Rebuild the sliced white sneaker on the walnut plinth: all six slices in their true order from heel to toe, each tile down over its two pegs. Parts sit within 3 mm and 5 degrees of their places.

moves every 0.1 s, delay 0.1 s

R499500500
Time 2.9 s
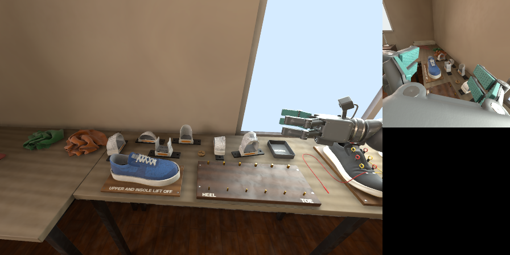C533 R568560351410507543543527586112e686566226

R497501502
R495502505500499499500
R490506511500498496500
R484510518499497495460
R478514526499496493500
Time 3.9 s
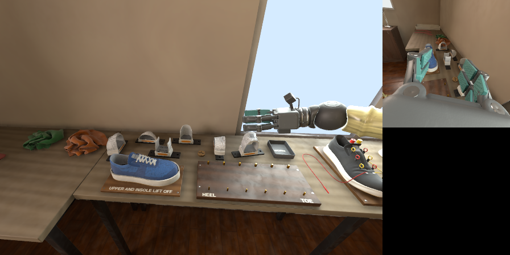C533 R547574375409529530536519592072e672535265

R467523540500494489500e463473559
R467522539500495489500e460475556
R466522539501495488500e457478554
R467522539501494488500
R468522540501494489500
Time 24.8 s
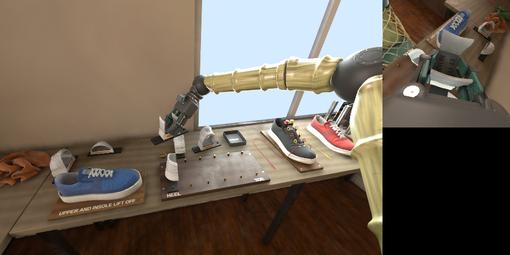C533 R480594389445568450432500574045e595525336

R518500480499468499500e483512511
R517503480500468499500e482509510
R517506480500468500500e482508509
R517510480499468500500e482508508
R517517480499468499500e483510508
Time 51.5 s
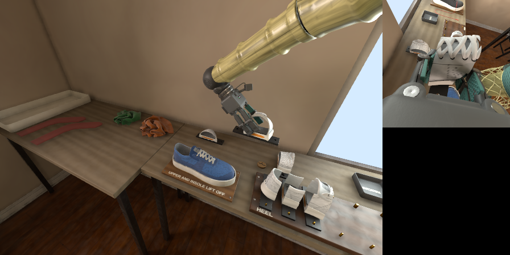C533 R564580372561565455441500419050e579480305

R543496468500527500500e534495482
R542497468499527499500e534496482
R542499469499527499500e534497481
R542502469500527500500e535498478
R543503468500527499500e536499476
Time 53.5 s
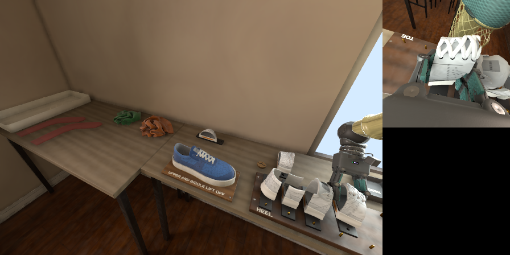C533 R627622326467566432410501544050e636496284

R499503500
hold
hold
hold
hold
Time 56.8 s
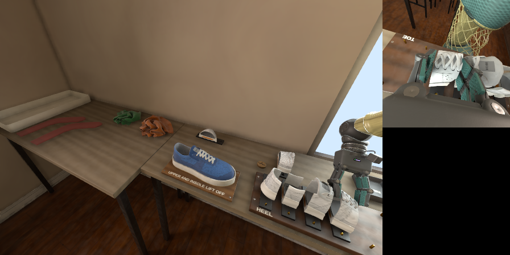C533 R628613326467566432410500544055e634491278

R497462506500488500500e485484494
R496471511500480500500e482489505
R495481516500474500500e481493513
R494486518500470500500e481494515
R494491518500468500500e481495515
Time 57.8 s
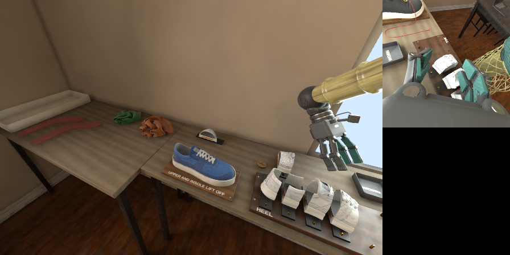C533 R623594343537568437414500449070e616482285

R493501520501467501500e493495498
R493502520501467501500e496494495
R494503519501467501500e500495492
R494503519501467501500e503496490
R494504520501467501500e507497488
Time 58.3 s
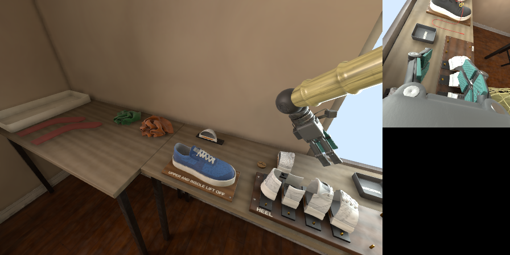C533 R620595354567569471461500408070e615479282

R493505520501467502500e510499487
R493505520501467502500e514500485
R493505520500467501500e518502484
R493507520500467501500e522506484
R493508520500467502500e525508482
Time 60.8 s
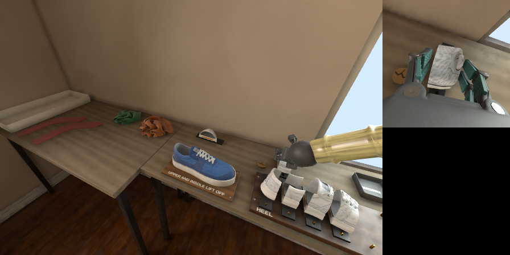C533 R610632382531570564590500456070e650509280

R499508500
R500503500
hold
hold
hold
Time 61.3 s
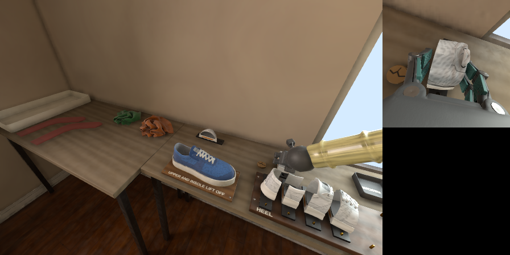C533 R610635382531570564590500456070e651511281

R499500500500500500460
R499500500500500500460
R500499500500500500460
R500499500500500500460
R500499500500500500490
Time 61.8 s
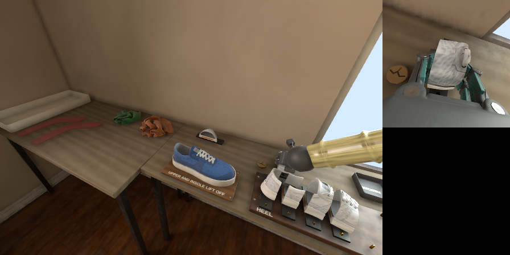C533 R610635382531570564590500456052e651511281

R499499500500500500490
R499499500500500500490
hold
R500500499
hold
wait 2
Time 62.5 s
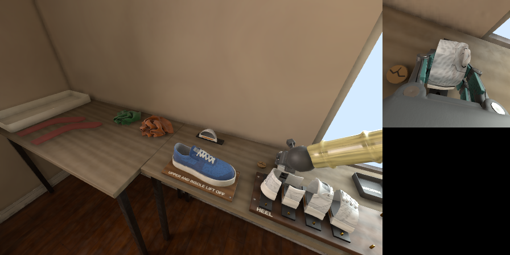C533 R610635382531570564590500456052e651511281

hold
R499494500
R500488500500501500500
R501480497500505500500e496488491
R503474492500510500500e493484490
R507473486500519500500e486479495
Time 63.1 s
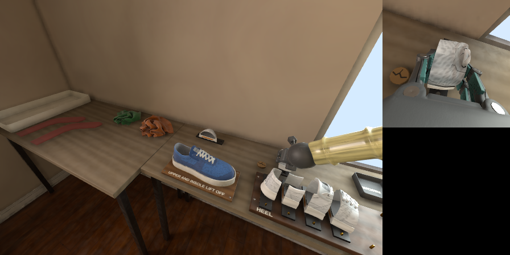C533 R611628381534571562587501452052e649505277

R510475481500526499500e480478502
R512479478500531499500e478480507
R513481477500533499500e478483510
R513483477500533499500e480486510
R512485476500533500500e482489509
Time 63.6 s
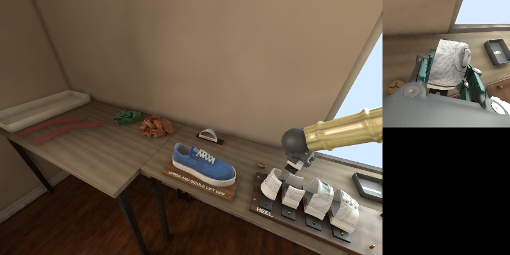C533 R618617370561570537551501414052e639496280

R512486476500533500500e485491508
R513487475499534499500e488494508
R513488476499534499500e491496507
R512489476500533500500e495498504
R511489476500533500500e498499501
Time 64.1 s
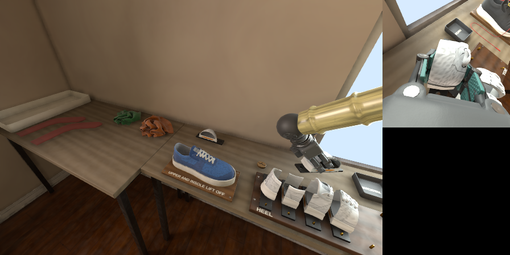C533 R625610357571570494491501400052e634493282

R512489476499533499500e500501500
R512490477499533499500e503502498
R512490476499534500500e506502496
R511491476499534500500e508503493
R511492476500533499500e511504490
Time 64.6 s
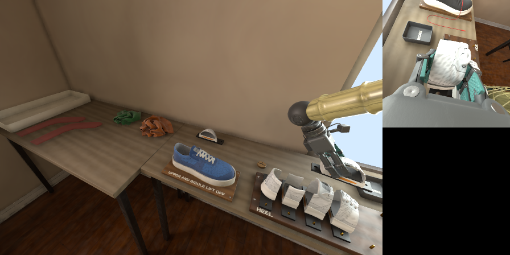C533 R631604344553571453434500425052e637494279

R512493477500533499500e512504487
R512493477499533500500e514504484
R511495477499533500500e515505482
R511496477500533500500e516504479
R511498477500533500500e517505476
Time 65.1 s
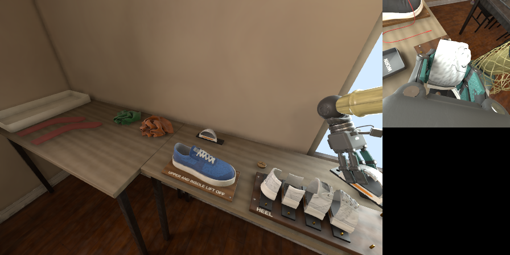C533 R637601331515571431402501479052e645496269

R511500478499532500500e518507474
R510505480499529500500e517508475
R508510482500526500500e515508477
R506517486500521499500e514510483
R505525490500515500500
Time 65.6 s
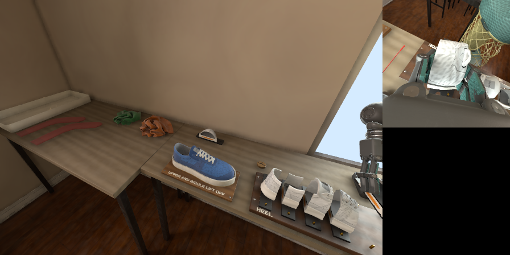C533 R643604320476571433406500534052e654500256

R503531495500508500500
R501533499
R499529500e507514511
R499522500e507512507
R500514500e504508505
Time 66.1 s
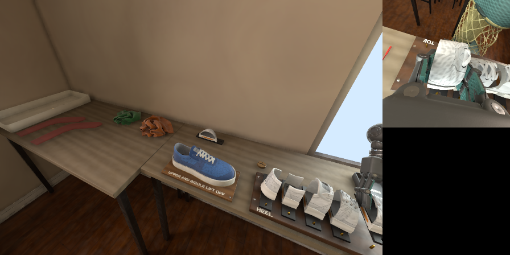C533 R644621318469570436410501544052e659508260

R499508500
hold
R499500500
hold
hold
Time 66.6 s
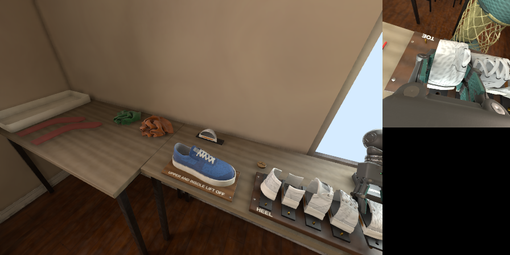C533 R644624318470571436410500544052e659509261

hold
R500500500
R500503501500501501500
R500505501
R500505500
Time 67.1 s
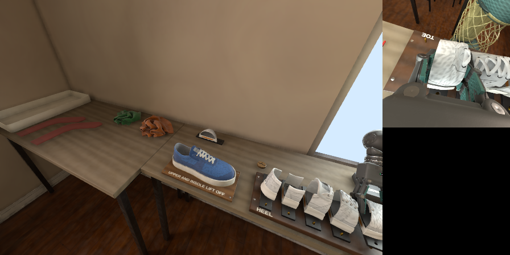C533 R644626319468570436410500544052e659510261

R499504500
R499505500
R499505500
R500505500
R499504500500500500500
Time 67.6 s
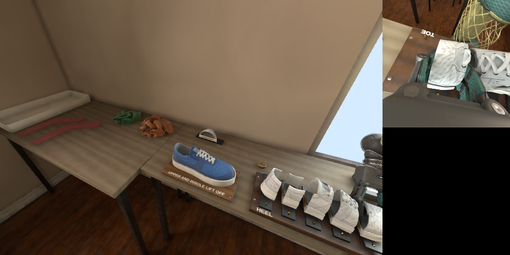C533 R644629319468570436410500544052e660511263

R499504500
hold
hold
hold
R499500500500500500510
R499500500500500500505
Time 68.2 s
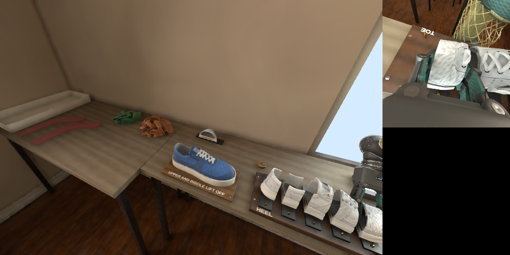C533 R644630319469570436410500544053e660512264

hold
hold
hold
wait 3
R500496499
R500492499e500498495
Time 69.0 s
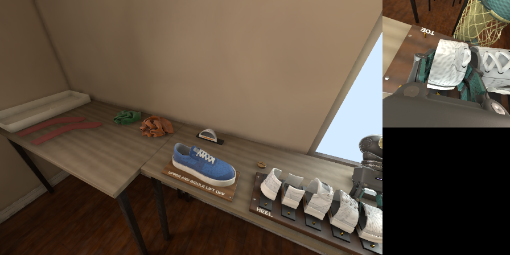C533 R644630318468570436410500544057e660511263

R499485500e499495493
R499479500e497491492
R498471501e494486490
R497463502e492483488
R493457506500503500500e490481489
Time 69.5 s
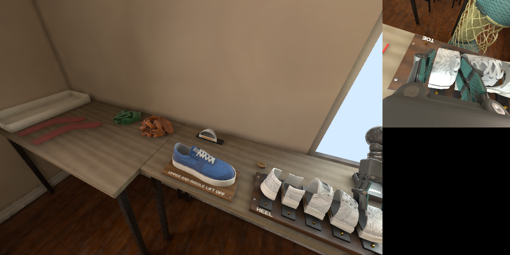C533 R644616319468571436410500544057e657505258

R487455512500505500514e488481493
R479457521500508500500e485482502
R471463529499512500500e483484510
R465473536499514500500e483488517
R462481540500515500500e483491521
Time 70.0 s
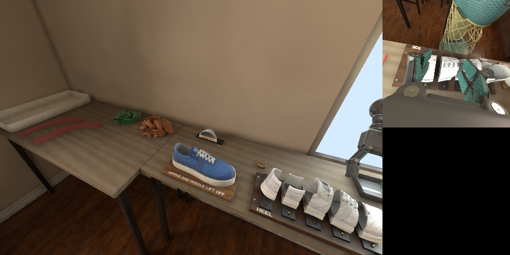C533 R631595332458571443420500560071e649496260

R460489541500516500500e484493522
R459495541501517500500e485495523
R459499542501517500500e485497524
R460502543501517500500e485498524
R459506544501518500500e485500525
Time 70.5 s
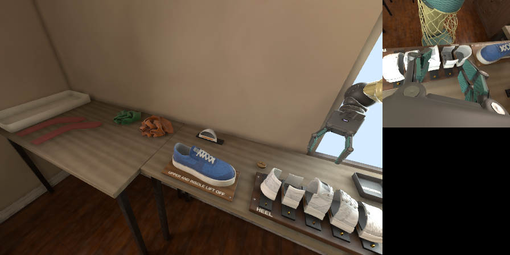C533 R610592355444572458441501581071e639493274

R459507543501518500500
R460508542501517500500
R461510542501517500500
R460512542501518500500
R460513542501518500500
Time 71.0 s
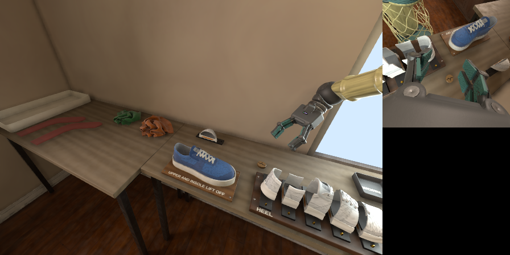C533 R588597378434572478470501595071e629493288

R460513542501517500500
R461513542501517500500e483504523
R461513542501518499500e482505523
R461513542501518499500e478504523
R460512542501517500500
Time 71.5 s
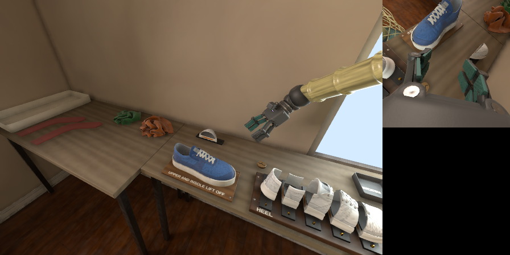C533 R567603401432573500501501600071e617495302

R460513542501517500500
R461513542501517500500
R462513541501517499500
R463513540501517499500
R464511538501516500500
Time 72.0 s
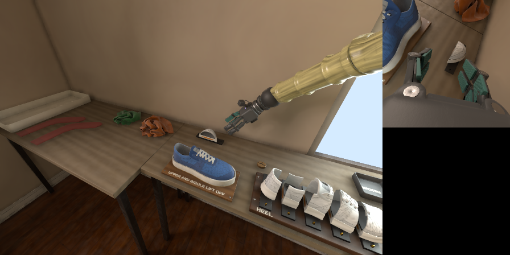C533 R545610424436574521531500595071e601498315

R470510533501514500500
R476508526501511500500
R483506517501508500500
R490504510501505500500
R495502504
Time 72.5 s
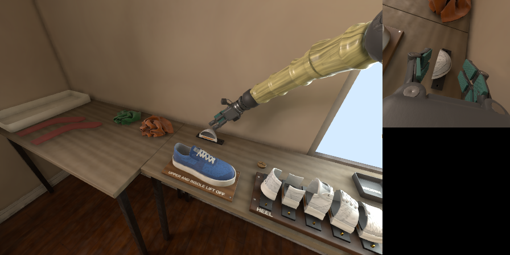C533 R534613437440573532547500588071e590501323

hold
R500501500
hold
R501500500
hold
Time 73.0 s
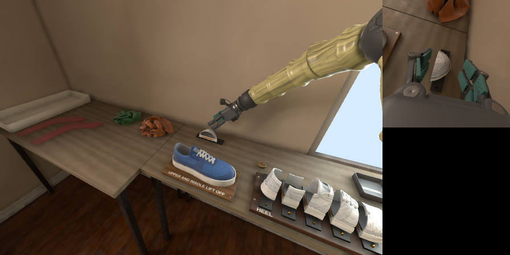C533 R534614437440573533548499588071e590501323

hold
R501500500
hold
hold
hold
R497503501
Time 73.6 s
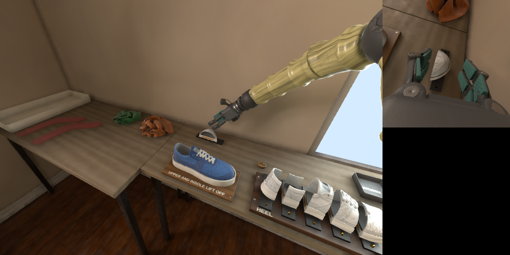C533 R534614437440573533548499588071e590501323

R493508503500500501500
R490517505500500502500
R488524506501500502500
R490528505501500502500
R494529503501500502500
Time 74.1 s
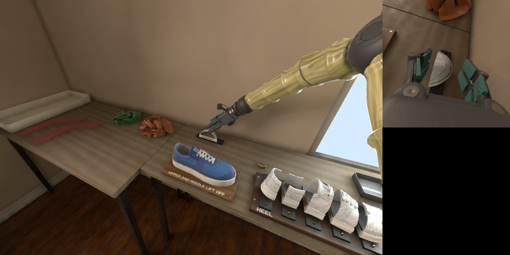C533 R529624439438571533548500588071e591510329

R497525501501500502500
R499520500
R499513500
R499508499
hold
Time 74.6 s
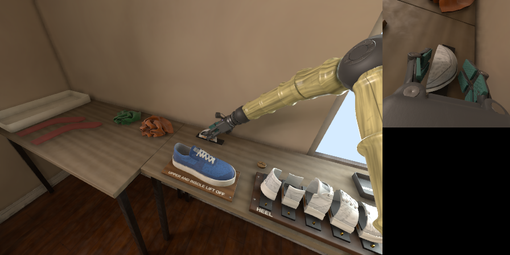C533 R528634440437570534547500588071e594518332

R500501500
hold
hold
hold
hold
R499499499
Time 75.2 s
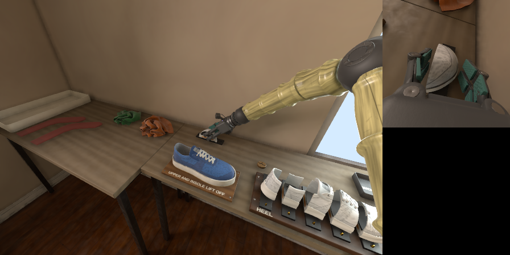C533 R528634440437570534548500588071e594518332

hold
hold
hold
R499500500500500500460
R499500500500500500460
R500500500500500500460
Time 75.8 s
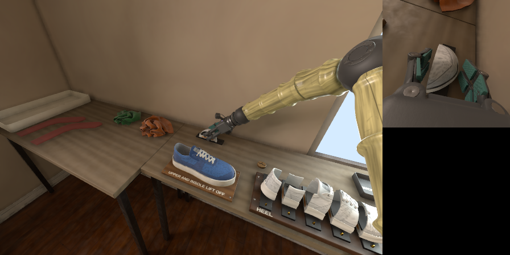C533 R528634440437570534548500588057e594518332

R500500500500500500490
R500500500500500500490
R500500500500500500490
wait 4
R499497500
R499494500
R500489499
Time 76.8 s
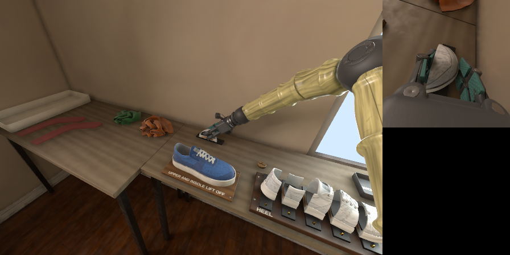C533 R528634440437570534548500588053e594517332

R500484498
R499480493
R497478487
R496480478
R496484471
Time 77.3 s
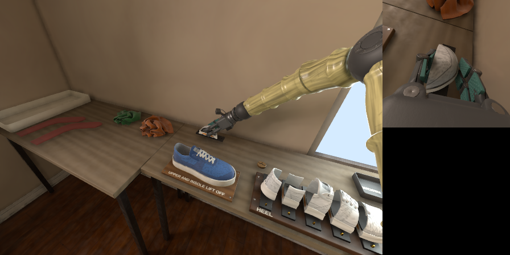C533 R527624436437570534548500588053e595508326

R497489472
R497492477
R497495484
R498496490
R499498495
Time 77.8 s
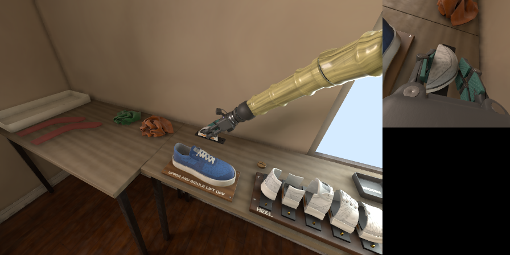C533 R526619423437570534548500588053e599501319

hold
hold
hold
B500500494
B500500482
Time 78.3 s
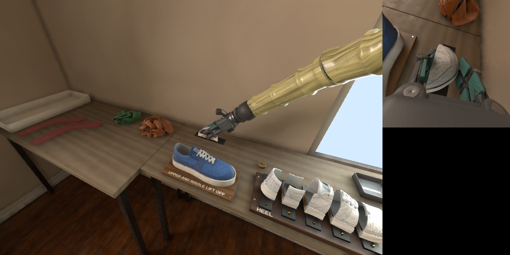C533 R526619422437570534548500588053e599501319

B500500469
R502499499 B500500457
R502499499 B500500448
B500500439
R501499499 B500500432
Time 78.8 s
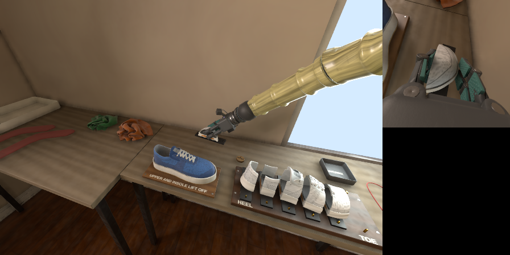C533 R526619422437570534548500588053e599501319

B500500428
B500500427
R500499500 B500500426
R500499500 B500500428
B500500433
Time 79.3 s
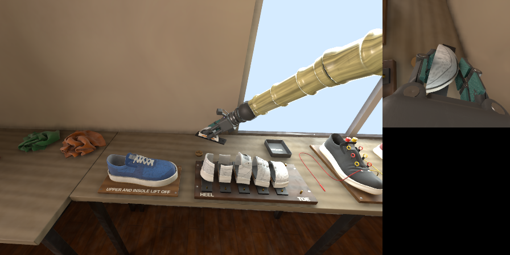C533 R526619422437570534548500588053e599501319

B500500440
R498500500 B500500450
B500500460
R498499500 B500500472
R498499500 B500500485
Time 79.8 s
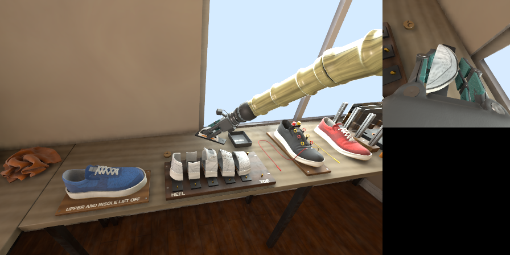C533 R526619422437570534548500588053e599501319

R497500500
hold
hold
hold
R500495499
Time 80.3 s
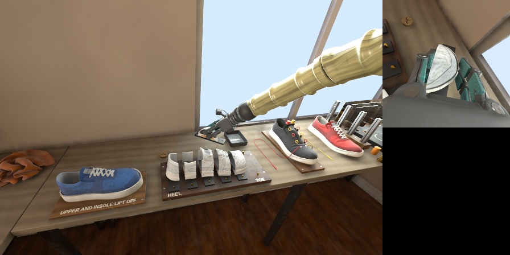C533 R526619422437570534548500588053e598501319

R501489499500501500500
R505480495500503500500
R510474490500506500500
R520472482500512500500
R530475474500517500500
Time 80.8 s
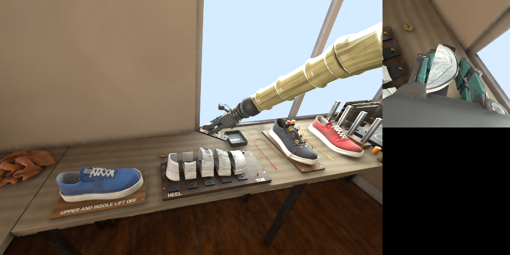C533 R531609418441570541557500582053e601491309

R536480469500520500500
R539487467499522500500
R540493466499523500500
R540497465499523499500
R541502465499523499500
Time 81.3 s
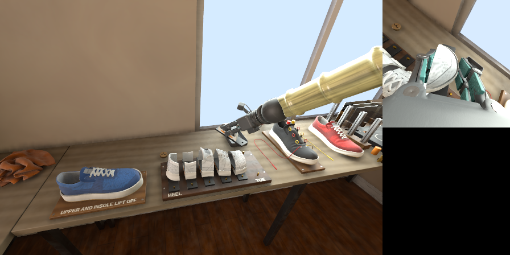C533 R552602400463570561585501552053e618483285

R540508466500522500500
R535517471500519500500e546523479
R529525477499516500500
R517530485499511499500
R509531492500506499500
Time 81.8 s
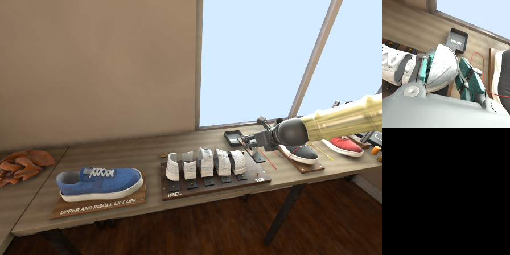C533 R569612385484570570598500522053e640495276

R505528497
R502523498
R500515499
R498508500
R499503500
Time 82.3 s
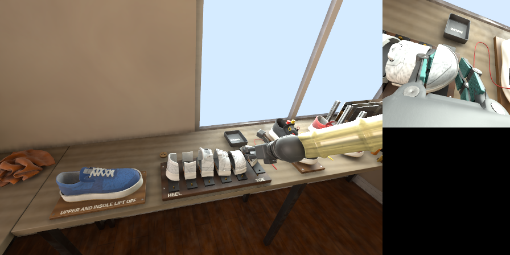C533 R570623384486570570598500520053e647506281

R499501500
hold
hold
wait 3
R501500500
hold
